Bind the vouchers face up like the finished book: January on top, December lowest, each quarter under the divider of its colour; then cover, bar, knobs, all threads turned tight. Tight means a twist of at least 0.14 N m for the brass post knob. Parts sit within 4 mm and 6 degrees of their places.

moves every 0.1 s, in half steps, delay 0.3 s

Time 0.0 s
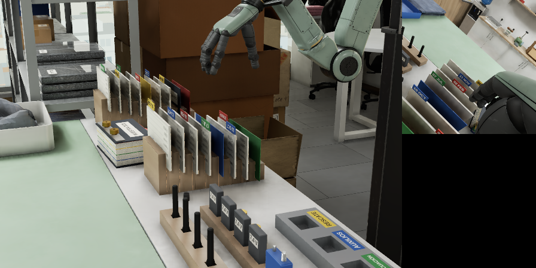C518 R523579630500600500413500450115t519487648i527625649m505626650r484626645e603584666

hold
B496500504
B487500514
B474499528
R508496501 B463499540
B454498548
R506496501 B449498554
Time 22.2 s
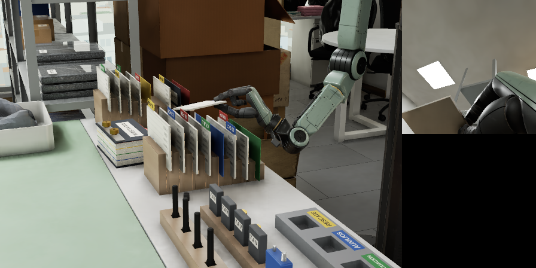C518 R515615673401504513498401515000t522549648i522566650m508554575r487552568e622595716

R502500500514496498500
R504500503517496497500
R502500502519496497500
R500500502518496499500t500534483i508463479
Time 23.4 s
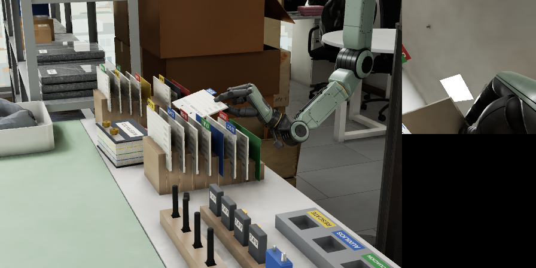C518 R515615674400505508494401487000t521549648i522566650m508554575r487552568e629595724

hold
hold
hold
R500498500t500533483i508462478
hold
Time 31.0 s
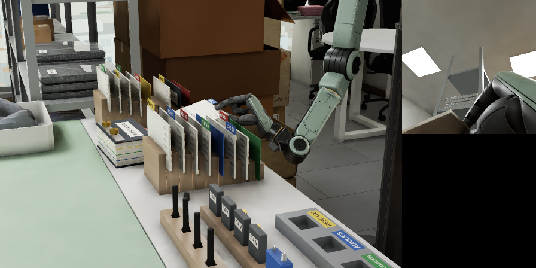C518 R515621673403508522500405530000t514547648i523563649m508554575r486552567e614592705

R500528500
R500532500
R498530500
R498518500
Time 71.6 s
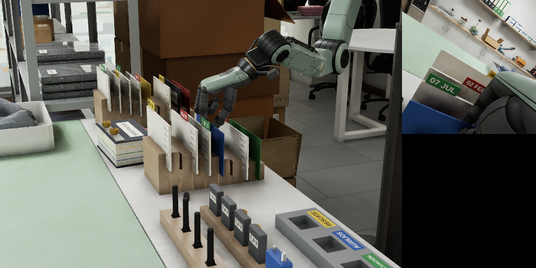C518 R507613608479597494403478489000t520546649i522566651m508552590r486549580e599583685

R500462500t504531485i506469483m500500496r500500496
R500462500t505537481i507464479
R500476500t505535482m500500496r500500496
R500492500i507464479m500500496r500500497
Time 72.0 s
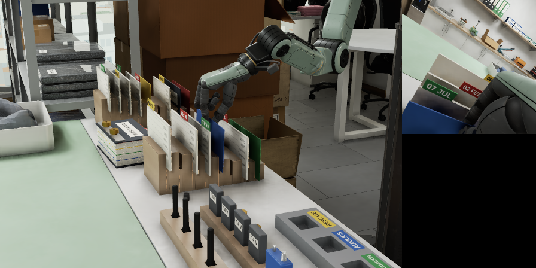C518 R507609608478597494403478489000t519548648i522563650m508552588r486549579e599583685

Rm500500496r500500497
Rm500500496r500501497
R500498502
R500478502t506534482m500500496r500501497
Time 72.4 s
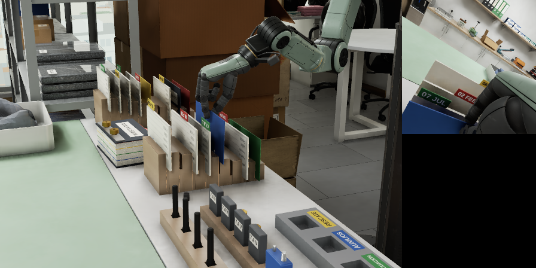C518 R507605607479597494403478489000t519550647i523563650m508552582r486549573e598582684

R500452502
R497428508m500501497r500501497
R493414517
R488412536
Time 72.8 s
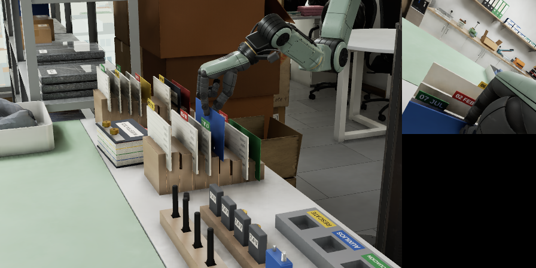C518 R507601608478597494403478489000t519550647i523563650m508552579r486550570e598582684

R481418554
R480432572500498502500
R482446584497494506500
R491474590494488513500
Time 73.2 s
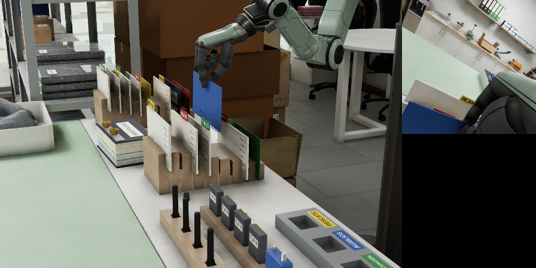C518 R505583613478597493403478489000t519550647i523563650m508553576r486551568e594579681

R503502592492484521500
R510522583491482527500
R510532571489484529500
R508538560487486528500
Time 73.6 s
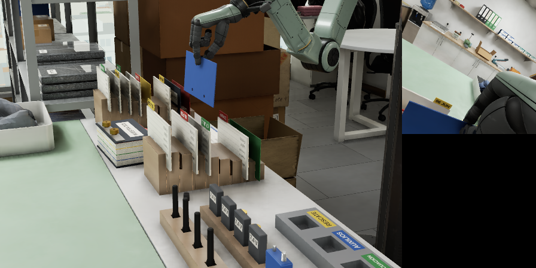C518 R501574631472595488406470484000t519550647i523563650m508553576r486551568e593582690

R505542552487488528500
R506542548487492530500
R507540544487494530500
R507540542485496528500
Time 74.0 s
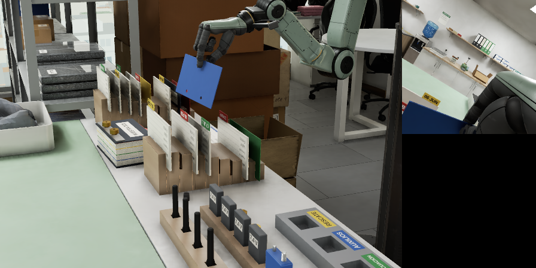C518 R502580646455586476417450476000t519550647i523563650m508553576r486551568e609592710

R505542541485498526500
R505544539485500526500
R506544538485502528500
R508542538483504528500
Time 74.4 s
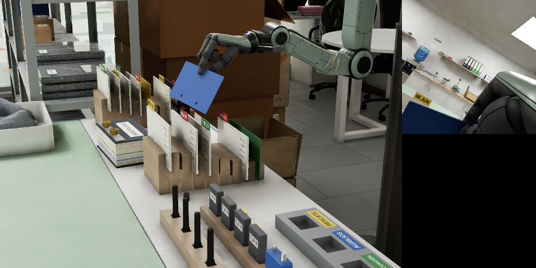C518 R503588656439571465431431479000t519550647i523563650m508553576r486551568e628595723

R510542538483506528500t507534483m500501499r500501499
R511542540483508528500
R511544542481510527500
R513544543482512525500
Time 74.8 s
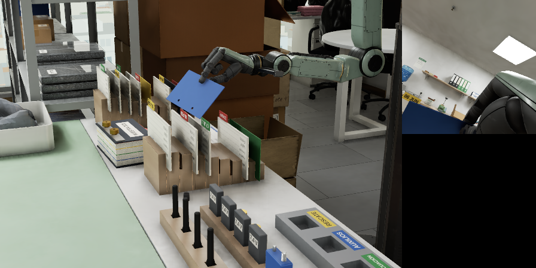C518 R504597664426553459446416490000t519550647i523563650m508553576r486551568e639594728

R515542541482512525500
R518540540482514523500
R518538538484514522500
R515534531487514518500
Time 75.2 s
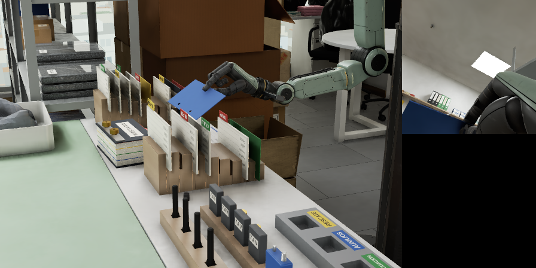C518 R507607674413528460466406508000t519550647i523563650m508554576r486552567e642594728

R510524522489510514500
R504512511495506507500
hold
hold
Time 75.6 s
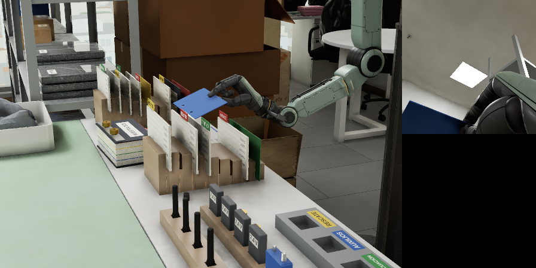C518 R510613681407513466479404520000t519550647i523563650m508554576r486552567e639595727

hold
hold
hold
R498498498
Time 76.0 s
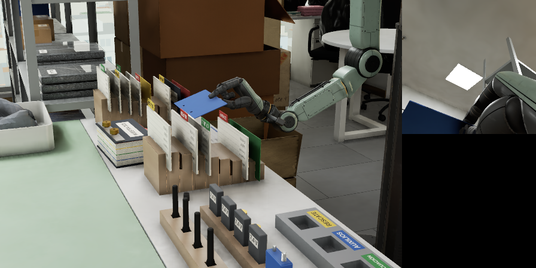C518 R510614682406511467481404521000t519550647i523563650m508554576r486552567e637595727

hold
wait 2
R500508500499498504500t508534482
R500514500499496508500
R498514500498496510500
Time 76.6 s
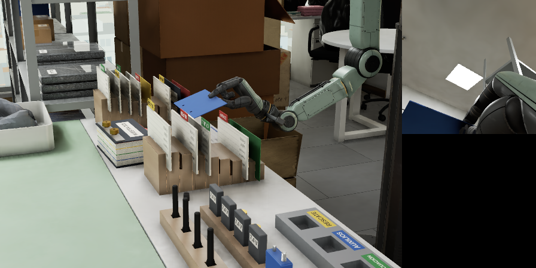C518 R510614682406511467481404521000t519550647i523563650m508554576r486552567e637595727

R498514500499498508500
R498514502
R500516502
R500512500
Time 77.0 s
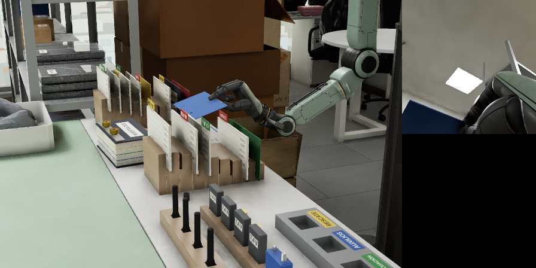C518 R510616682406506465486403522000t520549647i523563650m508554576r486552567e633595725

R500510500
R500510500
R500516500
R500528500
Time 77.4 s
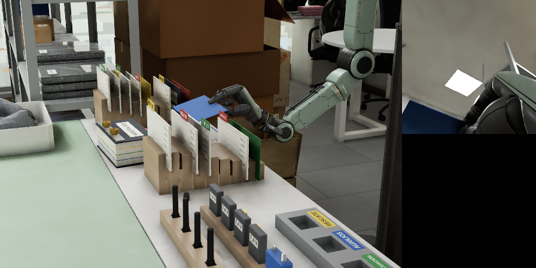C518 R510619682406504465487403522000t520550647i523563650m508554576r486552567e629595724

R500542500
R500542500
R498534500
R500518500
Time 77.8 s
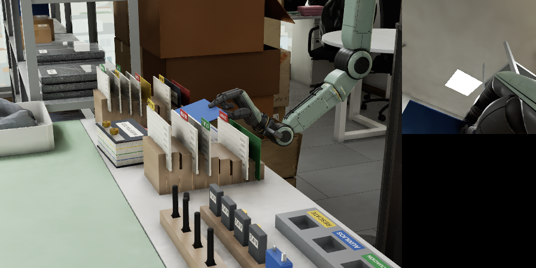C518 R510623682406504465487403522000t520550647i523563650m508554576r486552567e626595723

R500506500
hold
hold
R500502500t506527488i505472486
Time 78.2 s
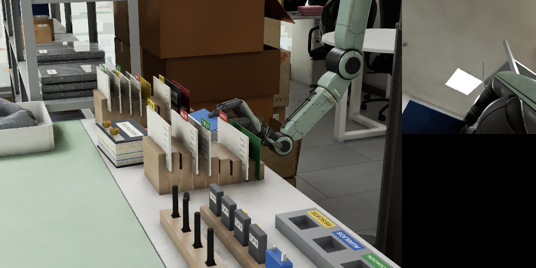C518 R510630682406504465487403522000t520550647i523563650m508554576r486552567e619595720

R500506500t502509497i501490496
R500508500t500499500i500501500
R500506500
R500506500t501500500
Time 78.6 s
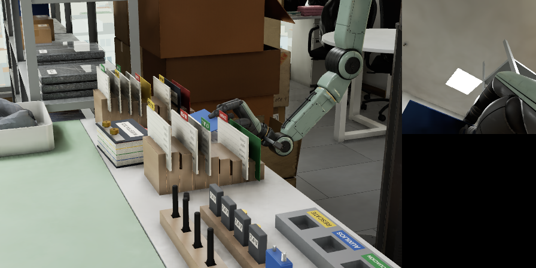C518 R510631682406504465487403522000t520549647i523563650m508554576r486552567e619595720

R502506500t501500500i500500499
R517500507t501498499i500502499
R533492512t500495500i499506500m500498503r500499504
R532476514t500493500i499507500m500499504r500499506
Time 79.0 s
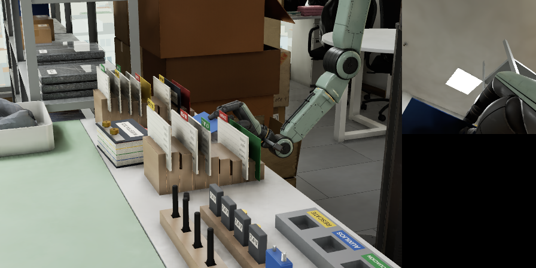C518 R510632682406504465487403522000t519547648i523565650m508554576r486552567e617594719

R518456511500500500500i499505501m500499509r500499506
R492446511503502494500t500498501m500501506r500499507
R465442512504504489500m500500504r500499506
R449440516505506485500m500500503r500498505
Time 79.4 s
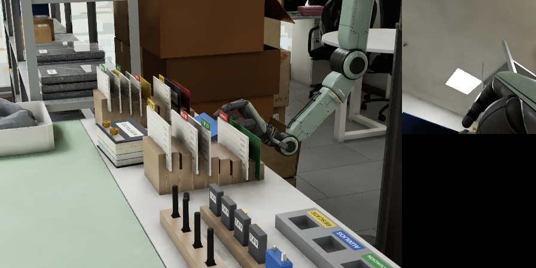C518 R515630684406505465487403522000t519542648i522570650m508553578r486551570e625595722

R439444522507508481500m500500503r500499503
R433446527508508477500
R430448531508506475500m500500503
R428452532509506473500
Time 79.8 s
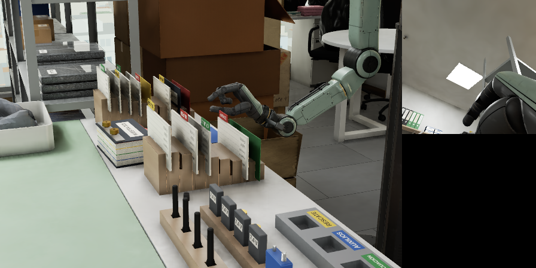C518 R509618687406513467480404520004t519540649i522572650m508553584r486549578e636595726

R425456534509508471500
R425458536509506471500m500500501
R425460538509504471500
R422460542509504469500
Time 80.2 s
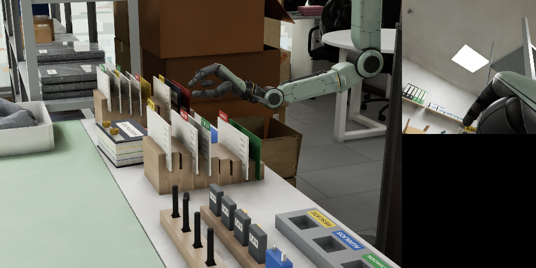C518 R494607693409533473463408515003t519540649i522572650m508553588r486549580e637595725

R422462542512502467500
R421464545512500467500
R419466547510500467500
R419466545510498465500
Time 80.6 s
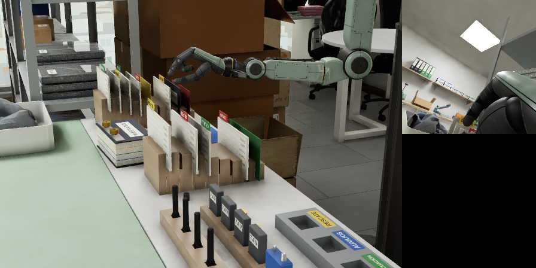C518 R478599701418554479443418510003t519540649i522572650m508553589r486549580e626595723

R422468543512496466500
R426472542512496466500
R430476541510496467500
R434482540510496467500
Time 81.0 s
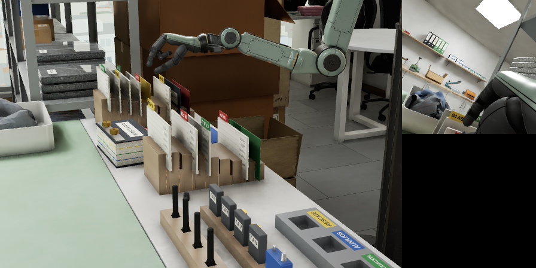C518 R461593710435574483424434503003t519540649i522572650m508553589r486549580e604592724

R439490538510496467500
R439498538510496467500
R450522532509496473500
R461546524506496479500
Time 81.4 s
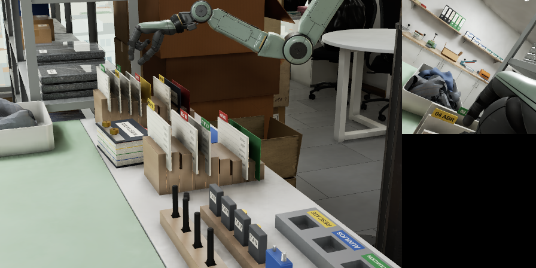C518 R446589719457589488410456495003t519540649i522572650m508553589r486549580e578581727

R480558513504498489500
R495554503
R502548498
R502536498
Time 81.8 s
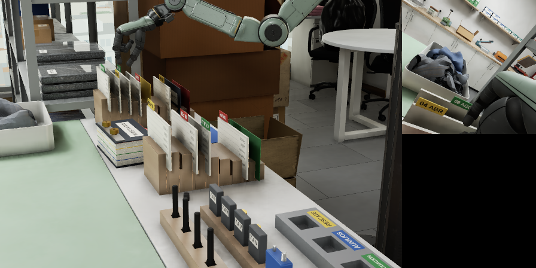C518 R435594727478597492403477490003t519540649i522572650m508553589r486549580e559568731

R500520500
hold
R500500500
hold
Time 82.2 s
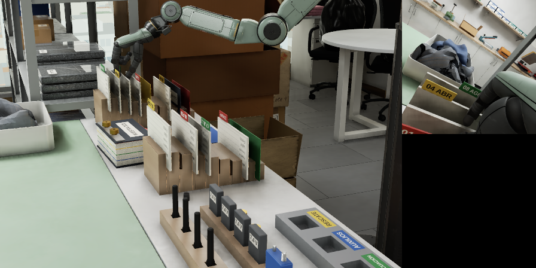C518 R435604727479597493403478489003t519540649i522572650m508553589r486549580e560568730

hold
hold
hold
R502500502
hold
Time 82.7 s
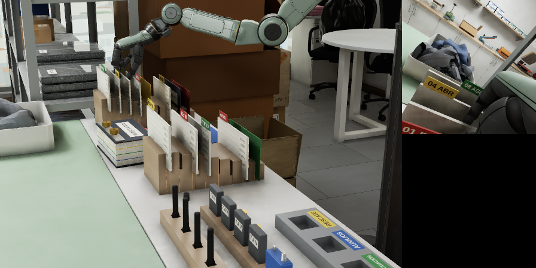C518 R434605727478597493403478489003t519540649i522572650m508553589r486549580e560568730

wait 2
Rt500503500i500497500
Rt500505500i500495500
Rt500505500i500495500
Rt500505500i501494500
Rt500505500i501494500
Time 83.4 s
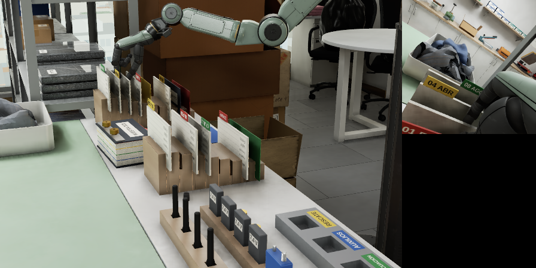C518 R435605727478597493403478489002t520541649i522572650m508553589r486549580e560569731

Rt500505498i501494498
Rt502519492i503480491m500500497r500500498
Rt504533484i506468482m500500496r500500496
R500492500t506538481i508464479
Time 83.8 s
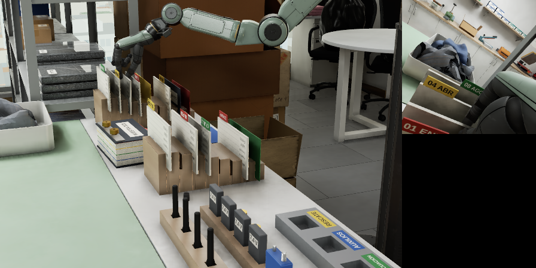C518 R435605727478597493403478489000t519546649i522567651m508553589r486549580e560569731

R500474500i508464480m500500496r500500496
R500460500m500500496r500500497
R500458500r500500497
R500470500m500500496r500501497
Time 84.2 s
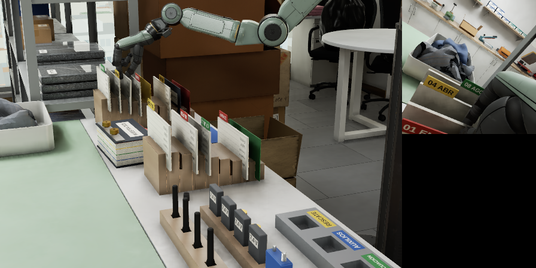C518 R435604727478597493403478489000t519548648i522565650m508553586r486549576e560569730

R500486500
Rm500500496r500501497
hold
Rm500501497r500501497
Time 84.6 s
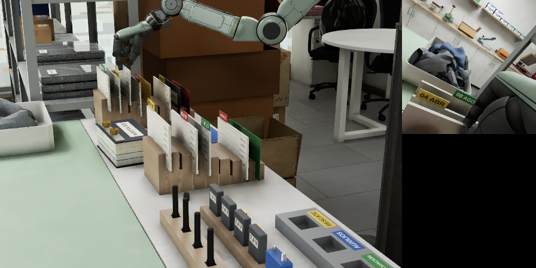C518 R435597727478597494403478489000t519548648i522565650m508553581r486549572e559567731

hold
hold
hold
hold
R500472498
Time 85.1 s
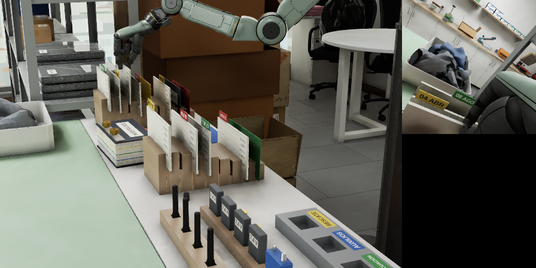C518 R435596727478597493403478489000t519548648i522565650m508554576r486551568e559567731

R500444498
R504422490
R508412479
R513410460
R522420443
